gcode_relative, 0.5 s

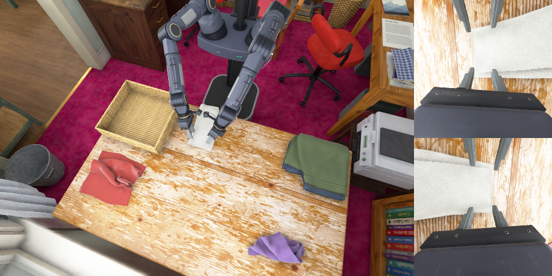R 711 -60 817, 31 32 -90, 92 13 37, 43. L 711 48 817, 30 -32 -90, -92 13 -36, 40. Base. Camera 1133 221 1837, -38 -17 -91, -33 94 -4

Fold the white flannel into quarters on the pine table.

T1 G91 G1 X-20.9 Y-5.0 Z49.4 A0.1 B-3.8 C-0.1 S42.9
T2 G91 G1 X-20.7 Y5.9 Z49.6 A0.0 B-3.9 C0.3 S45.1
